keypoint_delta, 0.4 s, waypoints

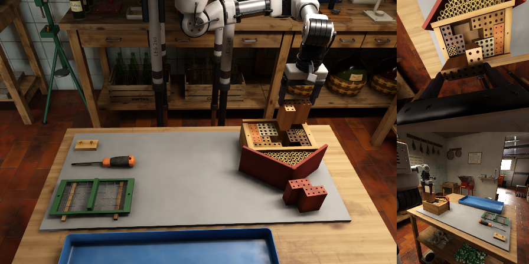R 319 551 756, 0 100 1, -100 0 -6, 88. Base. Camera 754, 2 67 74, 100 -2 0

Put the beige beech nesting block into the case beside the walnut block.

R499537501488501497508499500 B500500500
